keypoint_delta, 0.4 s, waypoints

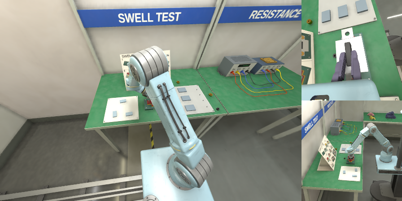R 39 529 498, 77 63 10, 12 0 -99, 14. Base. Head -8 50. Camera 636, 0 76 65, 100 0 0

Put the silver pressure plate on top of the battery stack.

R501508500501499494500499505 B500500500
